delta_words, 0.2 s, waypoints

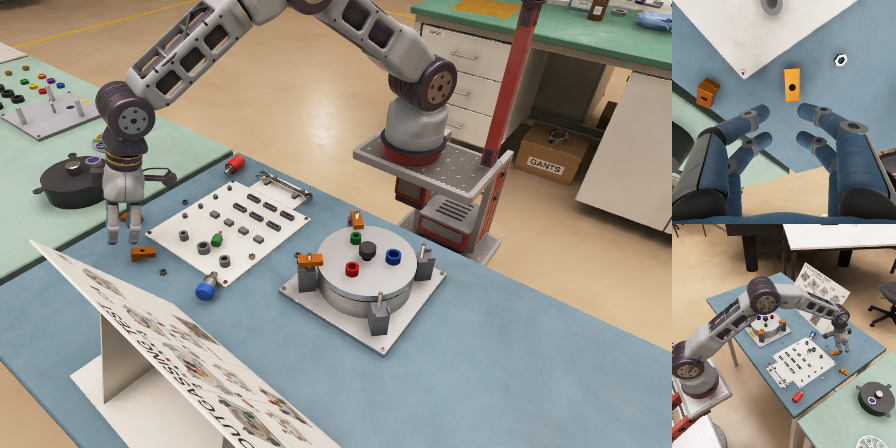R -403 595 677, -25 96 -10, 39 1 -92, 30, tips 18 -23 146, 18 23 147, -18 22 146, -18 -23 146. Base. Camera 665, 2 64 77, 100 -2 0

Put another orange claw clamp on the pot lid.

R down 20 near 10 ccw 1 close 1t500500500i500500500m500500500r500500500 B500500500
